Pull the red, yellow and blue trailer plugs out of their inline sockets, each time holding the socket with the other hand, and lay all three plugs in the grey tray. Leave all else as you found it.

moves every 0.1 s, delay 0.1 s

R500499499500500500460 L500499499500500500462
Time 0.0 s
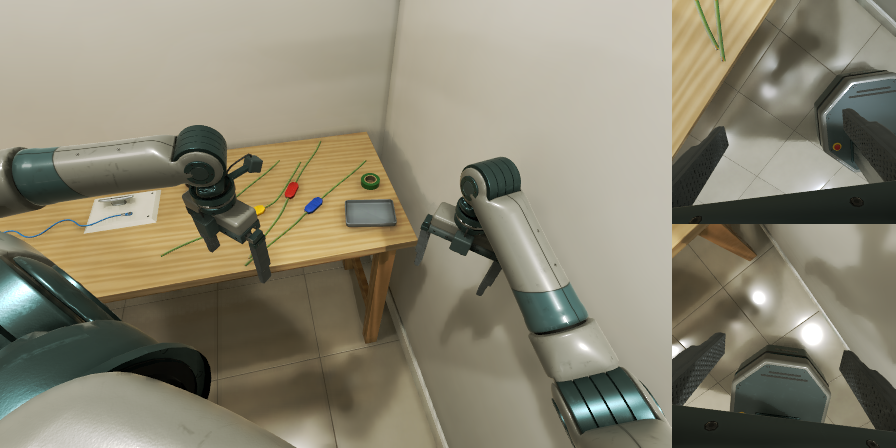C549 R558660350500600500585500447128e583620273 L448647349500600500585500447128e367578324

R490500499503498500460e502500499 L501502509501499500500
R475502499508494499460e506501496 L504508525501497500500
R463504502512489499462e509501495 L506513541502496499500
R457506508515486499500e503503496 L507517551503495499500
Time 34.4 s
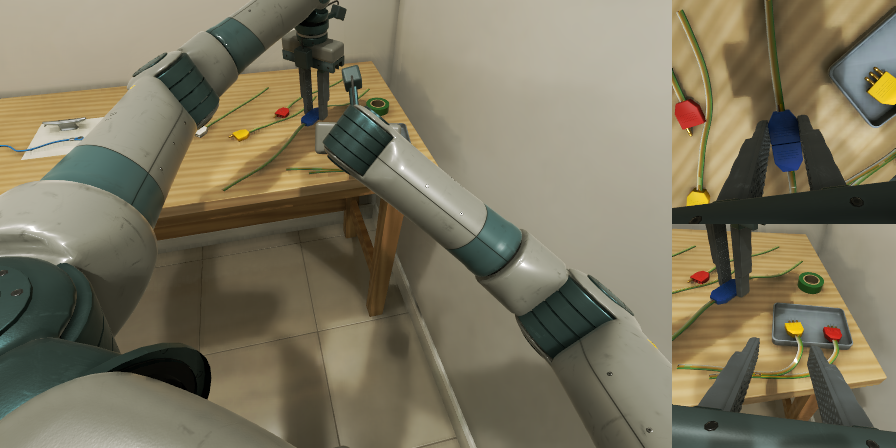C549 R507603394504556583600500495054e569597293 L487615435500600501588500452031e437566367

L533496468499480500500e508506500
L534498467499480500500e507502500
L534498467499480500500e508498501
R500500500 L533498468499481499500e507497501
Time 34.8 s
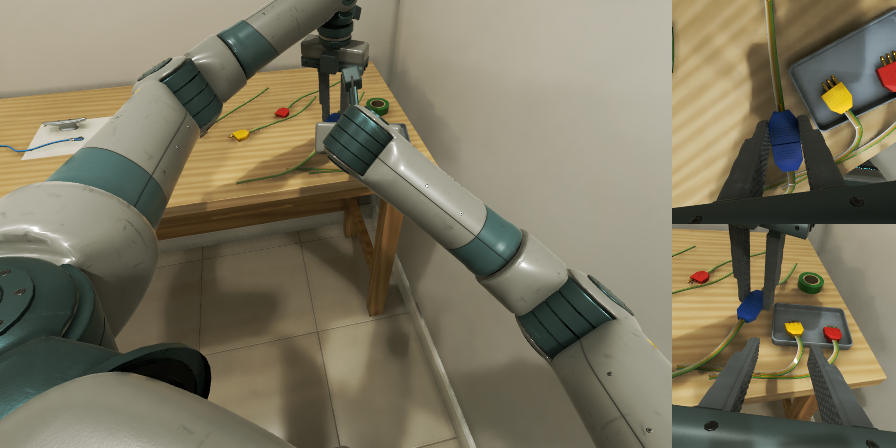C549 R507603394504556583600500495054e569597293 L498614425499600501596501473031e438567367

R500506510 L529498472499483499500e508497501
R501514522 L523499478499487499500e507496501
R502519529 L514499486500492500500e506497501
R502519529
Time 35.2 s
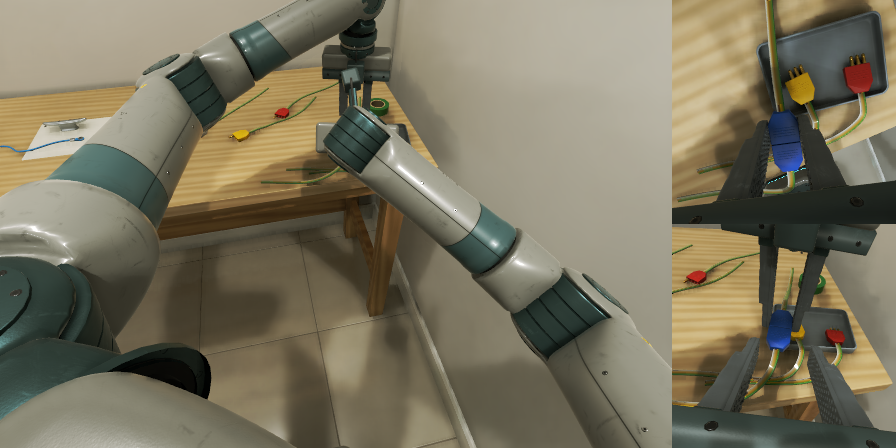C549 R507607400504556583600500495054e567597294 L507614416500600500600500493031e440566367

R502515524
R501511518
R501505510
hold
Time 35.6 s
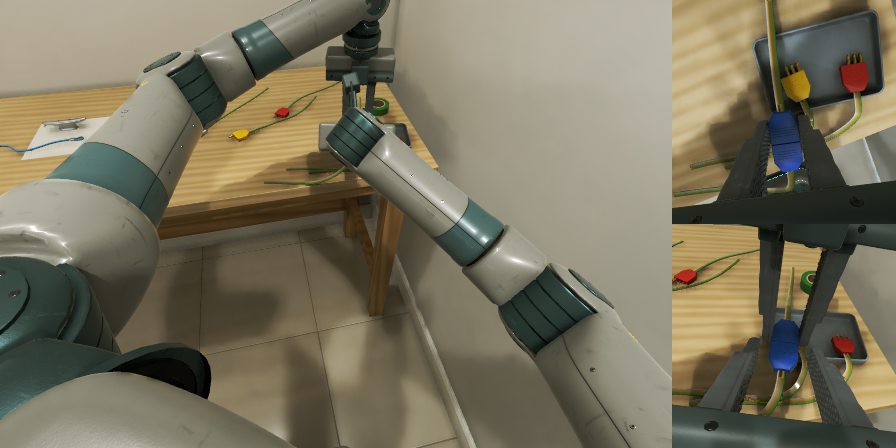C549 R508613409504556583600500495054e563596295 L508614415500600500600500494031e440565367

hold
hold
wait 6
R500499499500500500460
R500499499500500500460
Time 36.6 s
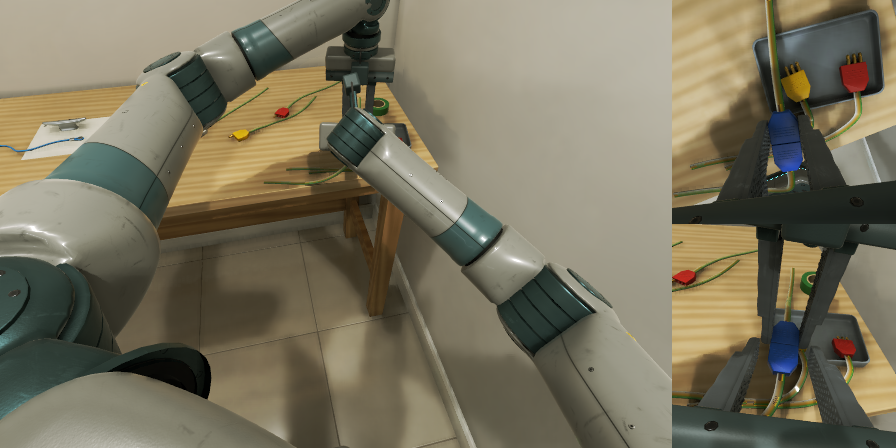C549 R508613409504556583600500495054e563596295 L508614415500600500600500494031e440566367

R500499498500500500460
R500499498500500500490
R500499495500500500490
R500499488500500500490
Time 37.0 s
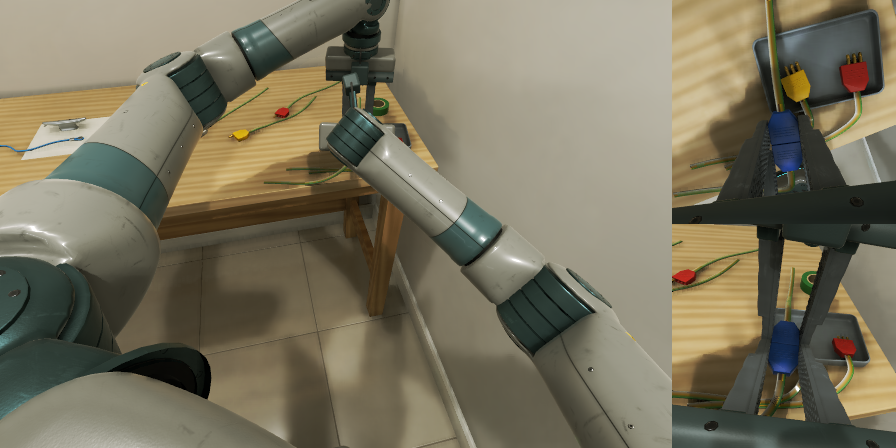C549 R508613409504556583600500495031e563596295 L508614415500600500600500494031e440566367

R499498481
R498498476500500500500
R497498472 L498498505502499500500
R497499471e509508494
